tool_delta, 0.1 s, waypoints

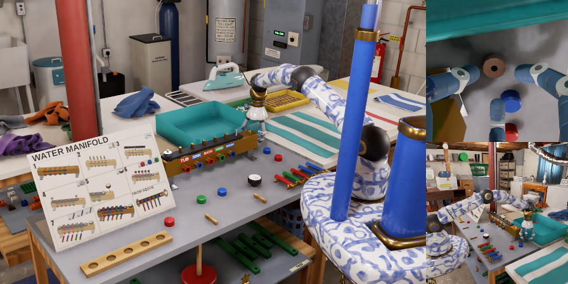R 202 801 1817, 0 100 0, 100 0 -2, 42, tips 0 -29 146, 25 15 146, -25 15 147. Base. Camera 856, 1 41 91, 100 -2 0

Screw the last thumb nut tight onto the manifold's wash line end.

R500496534500500500499t500501500i500499500m500500500 B500500500
